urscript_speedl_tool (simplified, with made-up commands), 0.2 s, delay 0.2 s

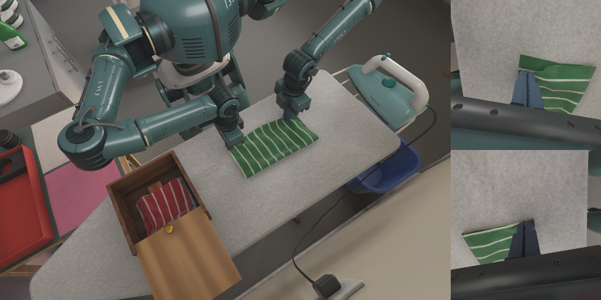R -27 674 351, 2 100 -4, -47 5 88, 1. L 163 674 454, 3 100 -4, 48 -5 -88, 2. Base. Camera 813, -5 90 44, 100 6 0

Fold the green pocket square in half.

right: speedl(in_tool([0.000, -0.003, -0.009, 0.04, 0.00, 0.00]), a=5)
right: rq_move(198)
left: speedl(in_tool([0.000, -0.002, -0.004, 0.00, 0.00, 0.00]), a=5)
left: rq_move(200)
set_base([0.000, 0.000, 0.00])
